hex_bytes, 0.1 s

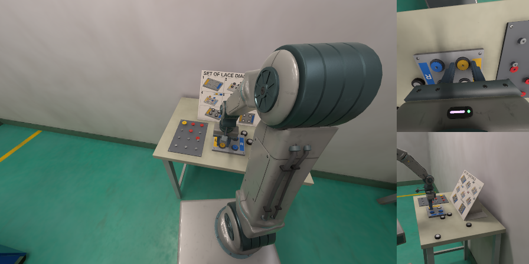R 127 551 415, 0 100 0, -98 0 19, 38. Base. Camera 582, 0 74 67, 100 0 0

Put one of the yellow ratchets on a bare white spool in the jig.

8008008008008008009F1800800800
